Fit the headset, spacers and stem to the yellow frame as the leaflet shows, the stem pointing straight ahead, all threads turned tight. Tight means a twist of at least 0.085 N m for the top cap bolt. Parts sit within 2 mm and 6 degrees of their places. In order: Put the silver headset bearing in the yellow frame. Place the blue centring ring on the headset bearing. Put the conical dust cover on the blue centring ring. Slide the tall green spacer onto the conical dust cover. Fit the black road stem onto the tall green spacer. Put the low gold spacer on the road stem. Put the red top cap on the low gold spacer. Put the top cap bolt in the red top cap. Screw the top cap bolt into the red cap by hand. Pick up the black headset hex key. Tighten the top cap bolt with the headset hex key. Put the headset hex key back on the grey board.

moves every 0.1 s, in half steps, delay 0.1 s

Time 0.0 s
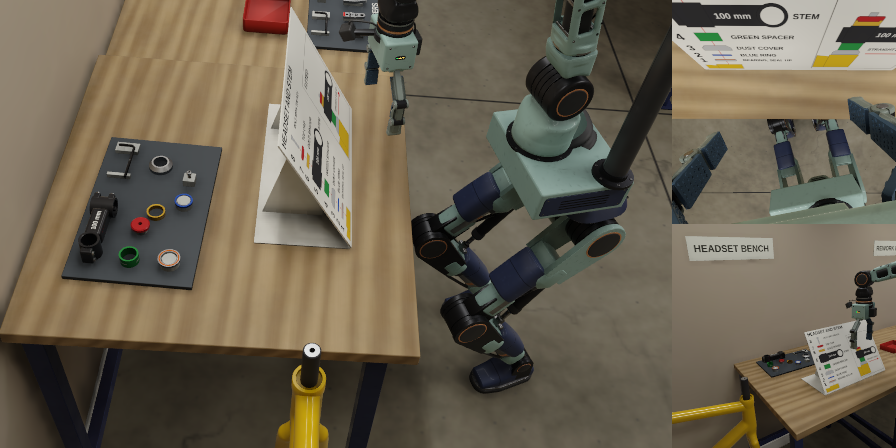C549 R538740532500600500473500596138e620655561

hold
R500496500
R500488500e500488500
R500478500e500476500
R500468500e500464500
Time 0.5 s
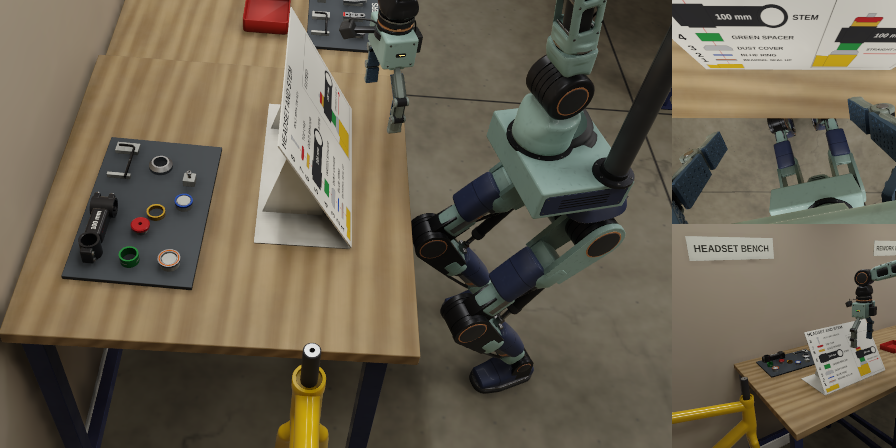C549 R538738532500600500473500596138e621655561

R500460500e500460500
R500450500e502458501
R500448500e502458501
R500454500e500460500
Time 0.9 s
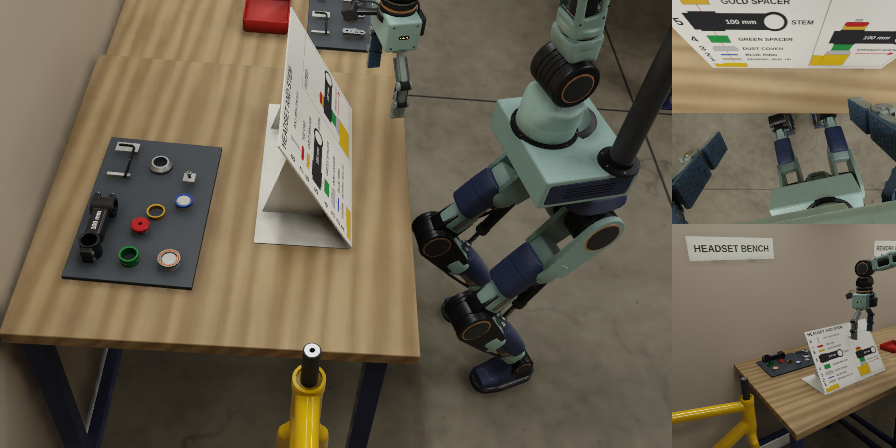C549 R538728532500600500473500596138e621646561

R500460500e500460500
R500460500e500460500
R500462500e500460500
R500464500e498460499
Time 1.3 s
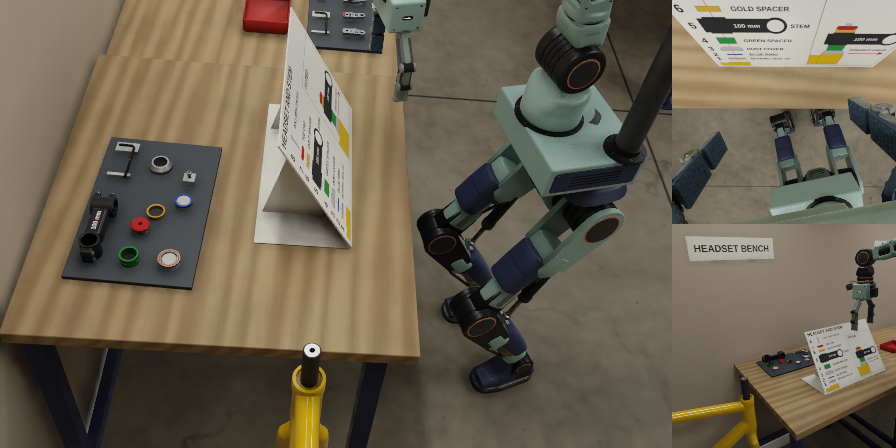C549 R538719532500600500473500596138e621637561

R500460500e498458499
R500460500e500458500
R500458500e500458500
R500456500e500458500
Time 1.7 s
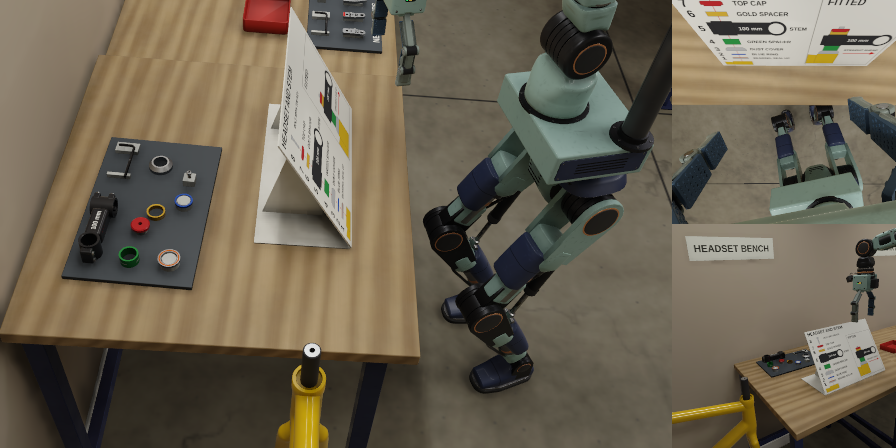C549 R538711532500600500473500596138e621628561

R500456500e500458500
R500458500e500458500
R500460500e500458500
R500460500e500458500
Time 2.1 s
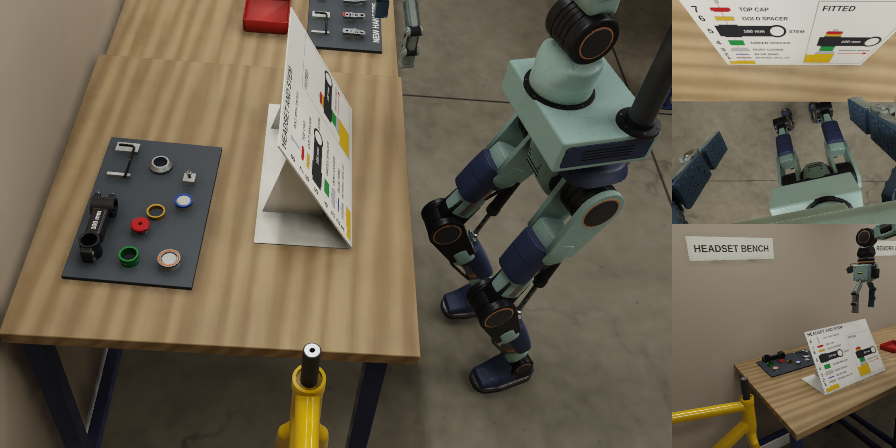C549 R538700532500600500473500596138e621619561

R500460500e500458500
R500464500e498458499
R500472500e498458499
R501484498e498474499
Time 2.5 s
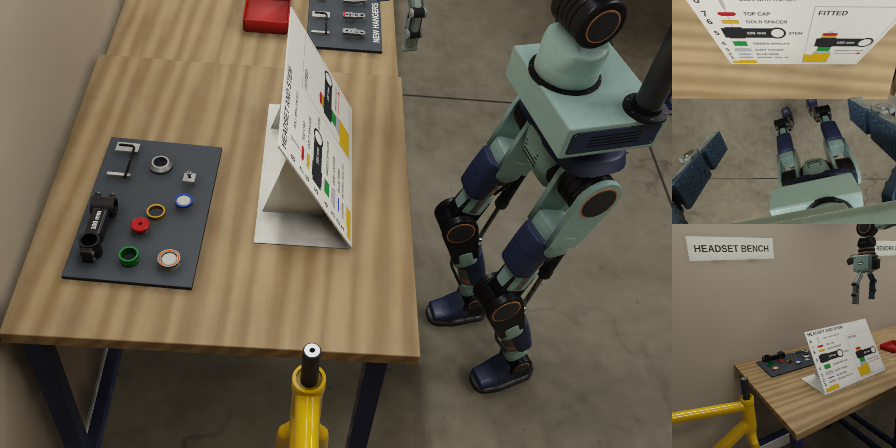C549 R538692532500600500473500596138e621610561

R500494500
R500498500
hold
hold
hold
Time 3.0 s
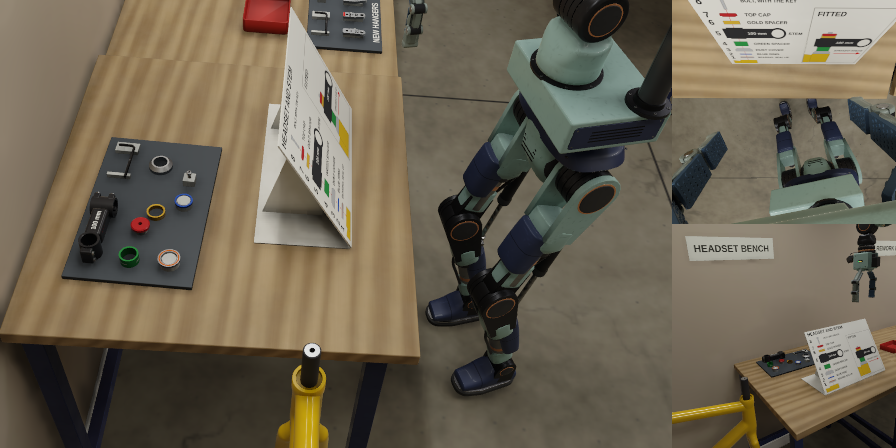C549 R538691532500600500473500596138e621606561

B503502498
B513505493
B525510486
B537515480
B547520475
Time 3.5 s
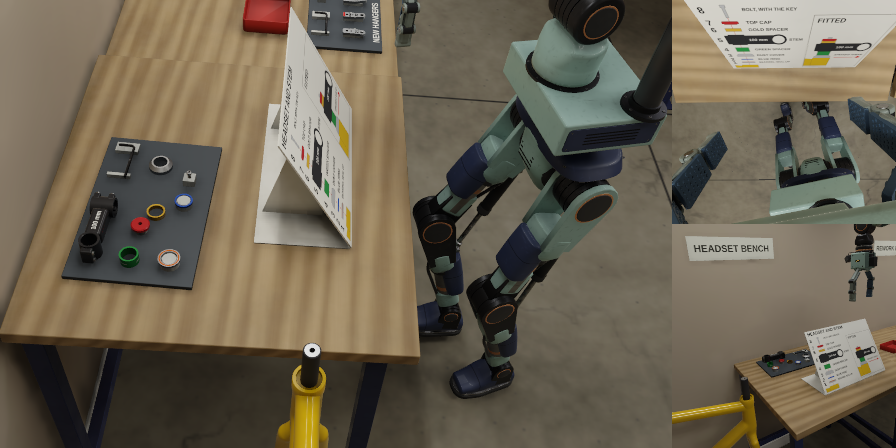C549 R534690531500600500475500597138e616606558

B553522471
B557523469
B556523469
B554522470
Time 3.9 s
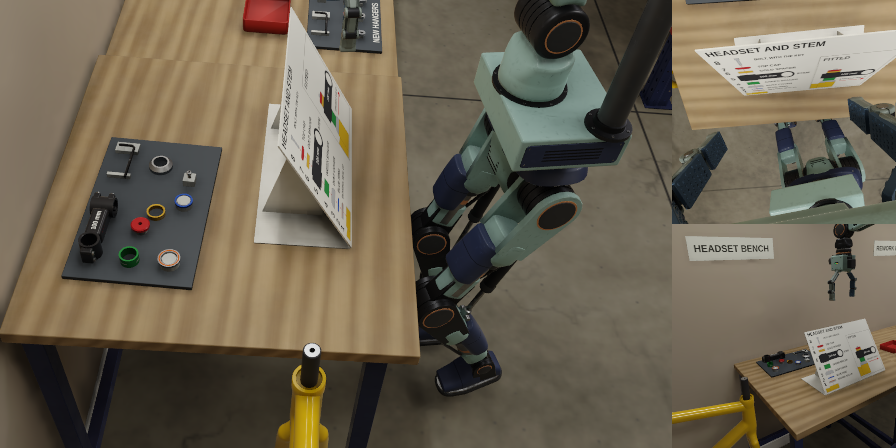C549 R511691526500600500484500599138e596606546

B549520473
B541517477
B531513482
B520508489
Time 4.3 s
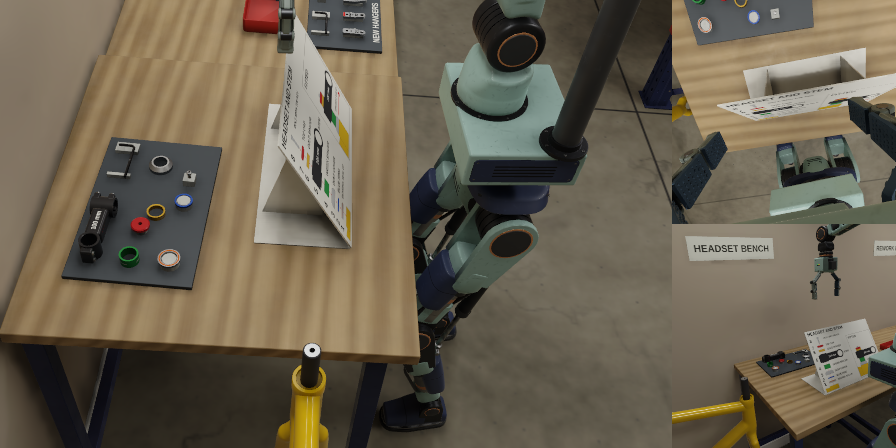C549 R490691523500600500491500600138e575606536

B508503496
hold
hold
hold
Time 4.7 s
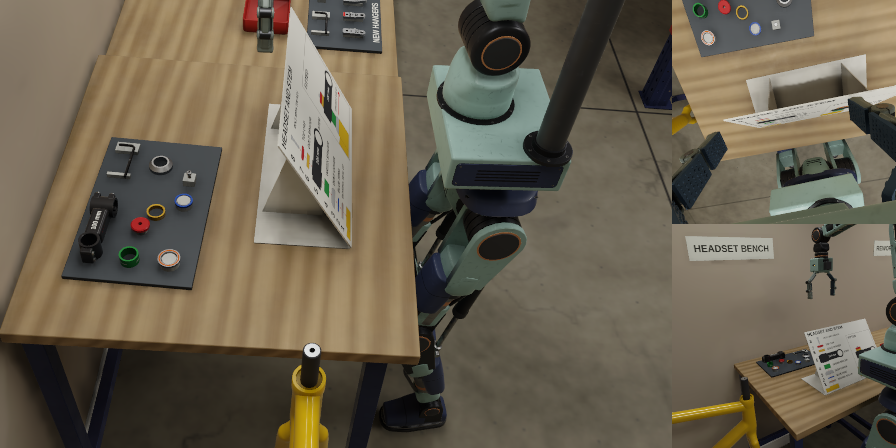C549 R483690523500600500494500600138e569606533

hold
hold
hold
R491516487500500500460
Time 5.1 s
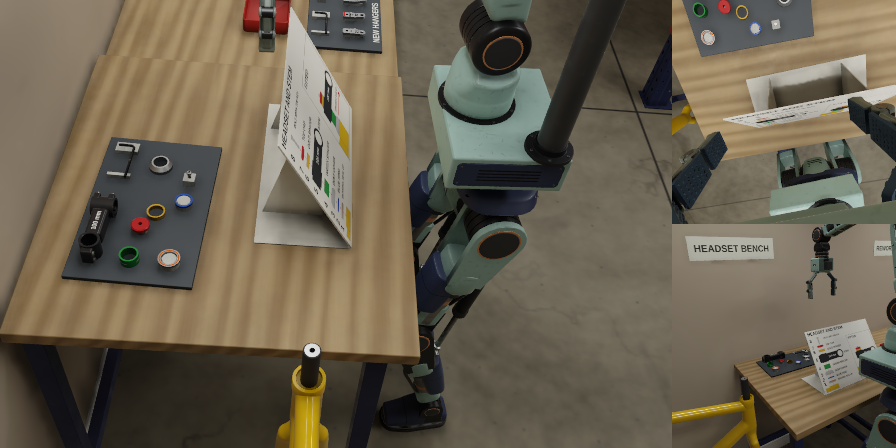C549 R484690523500600500494500600138e570606534

R480536474500500500460
R468558460500500500460
R462572452500500500460
R459578445500500500460
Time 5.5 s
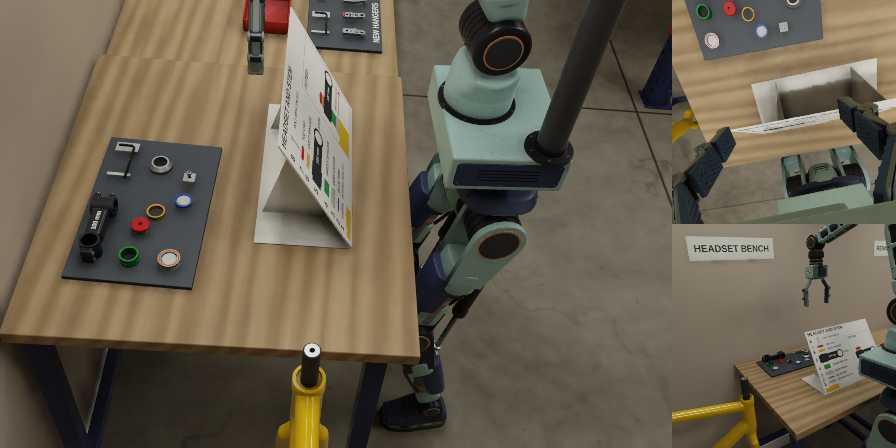C549 R478700516500600500494500600115e564607532

R458580443499500502460
R455580444499500502465
R455580444
R455580444
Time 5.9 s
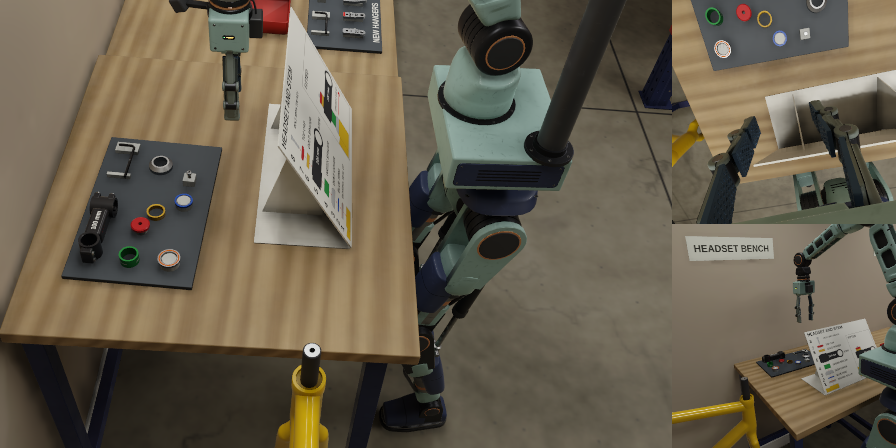C549 R469718504501600501494500600059e549613527

R456580442
R456580442
R458580443
R458580443
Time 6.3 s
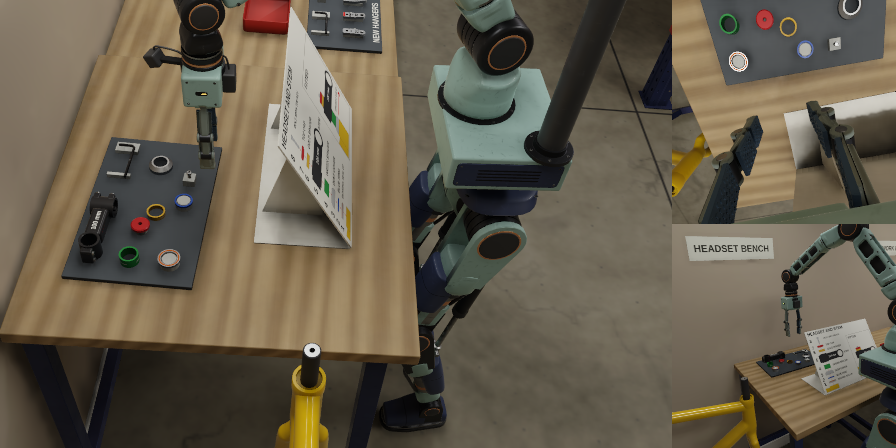C549 R460736491501600501494499600058e533622519

R455580444
R455582444498500501500
R455580444
R457576444
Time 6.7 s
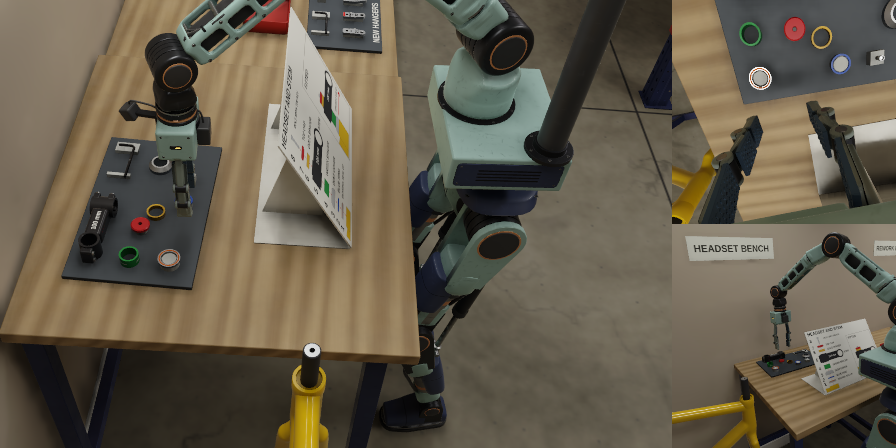C549 R452751480501600501494499600058e520636511

R460570449
R471552463
R480534476
R489514489
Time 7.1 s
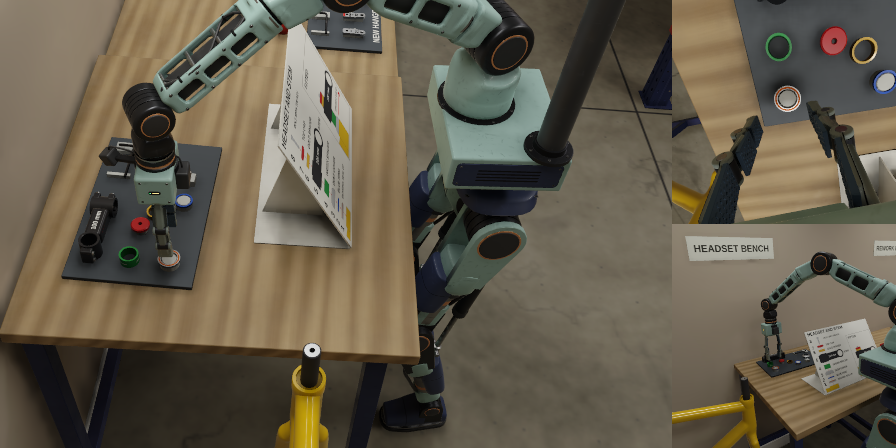C549 R443767469501600500494500600058e511652503

hold
hold
hold
R500500500
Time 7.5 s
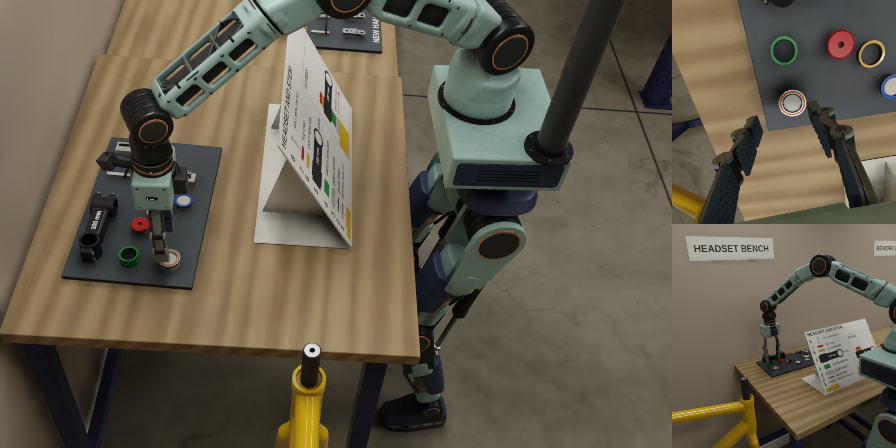C549 R443769468500600500494500600058e510654502

hold
R500512506
R502532515
R503546519
R501546513
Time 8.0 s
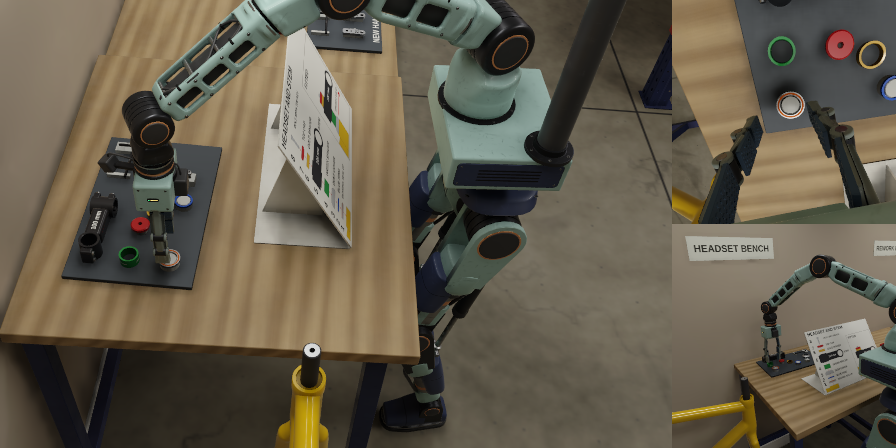C549 R443770469500600500494500600058e509655503

R501546504
R500542500
R500530500
R498512499
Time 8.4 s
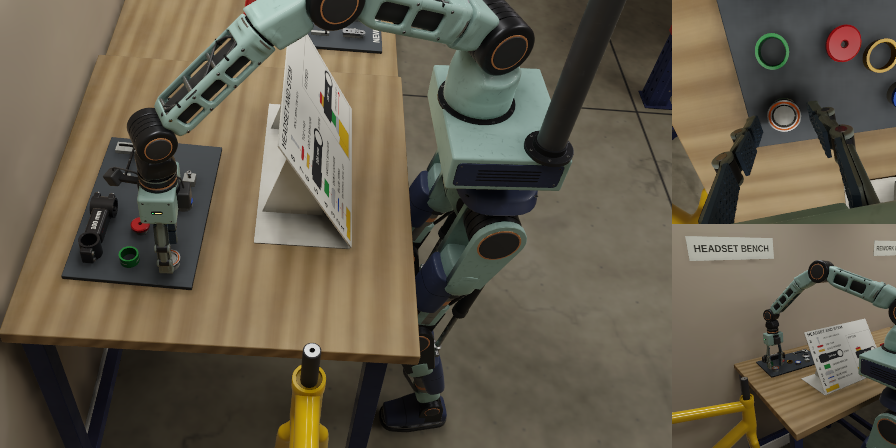C549 R443782471500600500494500600058e507660503

hold
hold
R502500501500500500460
R502500501500500500460
R500500500500500500460
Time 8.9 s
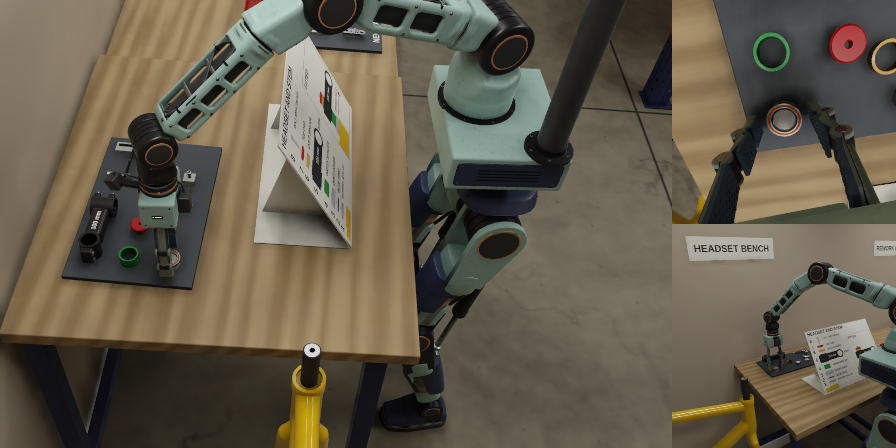C549 R443783471500600500494500600058e507661502

R500500500500500500460
R500500500500500500460
hold
R500496500
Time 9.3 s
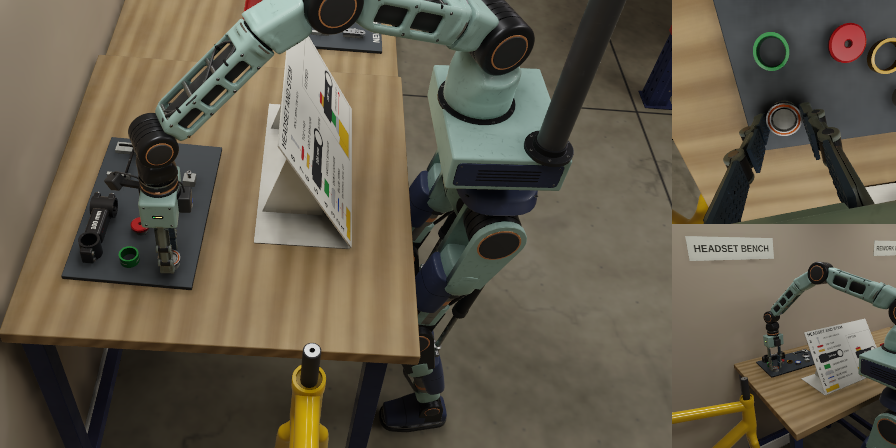C549 R443783471500600500494500600041e507661502

R500478500
R502456499
R510434488
R521422477
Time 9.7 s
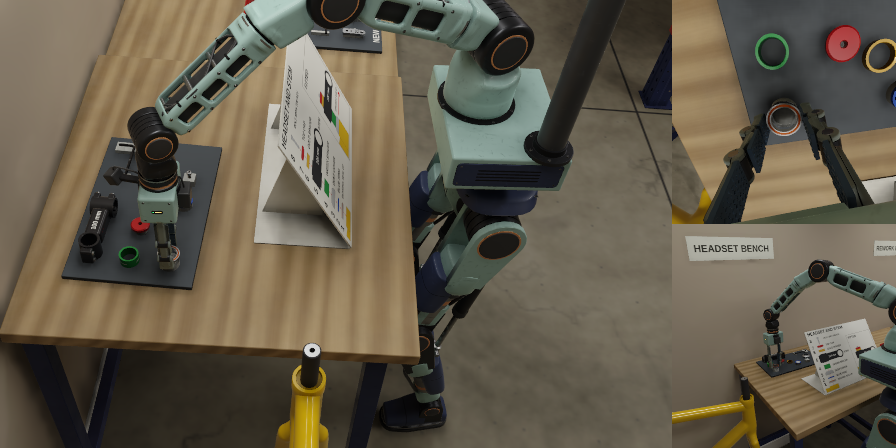C549 R443779471500600500494500600040e508658503

R536426460
R549436445
R557444437
R558448435
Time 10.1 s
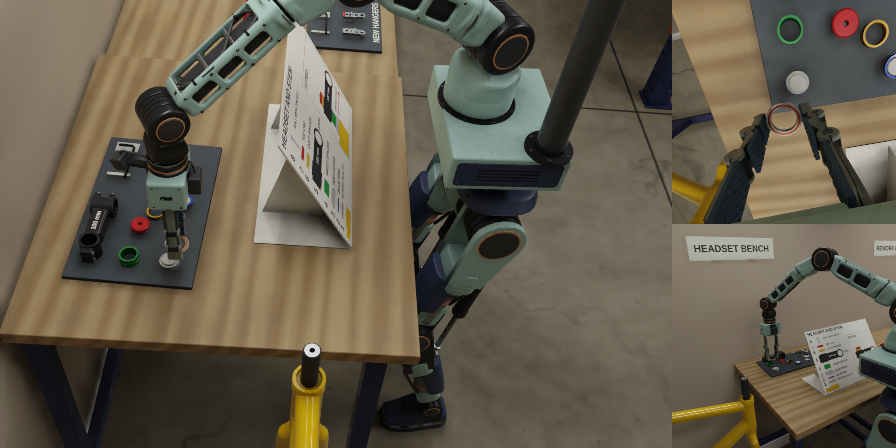C549 R450763463500600500494500600040e516647501

R558448435
R557452437
R560452434
R563456432
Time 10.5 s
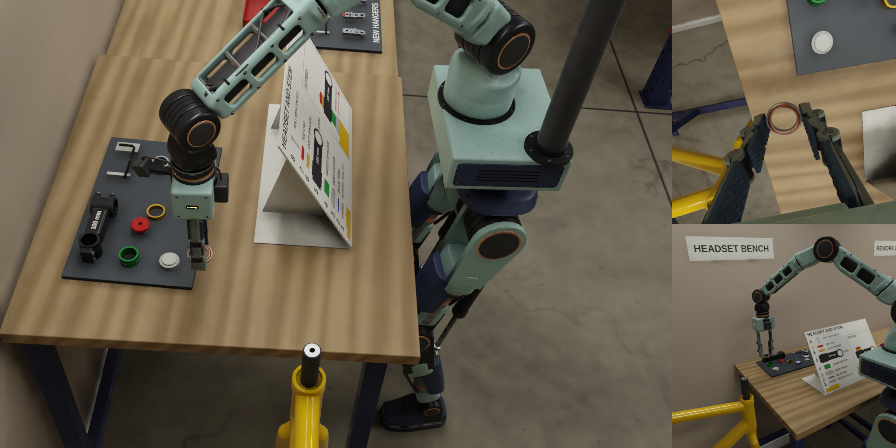C549 R463752448500600500494500600040e525639495

R561460430
R561466430
R564470429
R566476429
